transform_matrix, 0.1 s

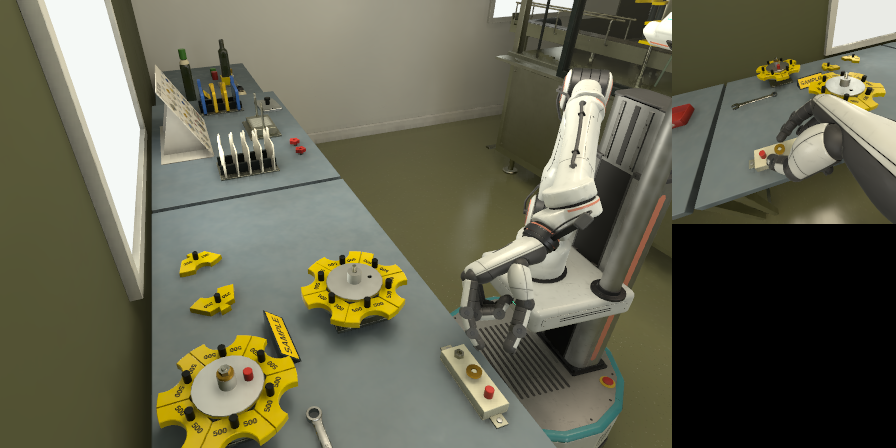R 507 430 94, 24 61 -75, 90 -43 -6, 7, tips 30 42 177, 30 92 178, 8 48 100, -12 40 97, -26 40 99. Camera 894 895 700, -19 -82 -55, -97 24 -3
matrix: 0.357 0.902 0.244 0.507 0.664 -0.429 0.613 0.430 0.657 -0.057 -0.752 0.094; gripper: 0.007; thumb: 0.030 0.042 0.177; index: 0.030 0.092 0.178; middle: 0.008 0.048 0.100; ring: -0.012 0.040 0.097; little: -0.026 0.040 0.099

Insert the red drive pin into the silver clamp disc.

matrix: 0.356 0.902 0.245 0.518 0.664 -0.429 0.612 0.449 0.657 -0.056 -0.752 0.075; gripper: 0.008; thumb: 0.030 0.041 0.177; middle: 0.008 0.050 0.097; ring: -0.013 0.041 0.096; little: -0.023 0.041 0.095
